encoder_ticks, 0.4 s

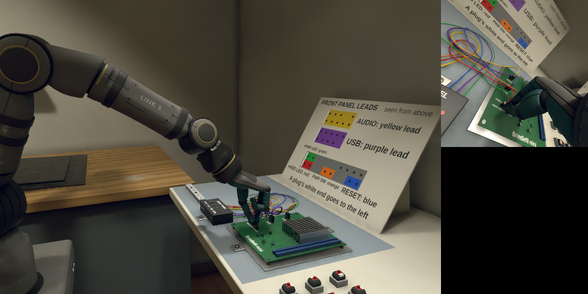R joints 23 16 21 108 -31 20 34, 552 -45 815, 5 -1 -100, 97 -23 5, 0, tips 12 32 105, 14 43 105, 6 37 56. Torso joints 372. Base. Camera 256 -660 1108, 33 92 -20, 94 -34 -2
2313,2225,2282,3280,1690,2273,2436,0,12,32,105,14,43,105,6,37,56,372,0,0,2048

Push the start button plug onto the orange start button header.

2302,2231,2273,3281,1678,2269,2450,0,13,40,103,15,36,103,6,37,56,372,0,0,2048
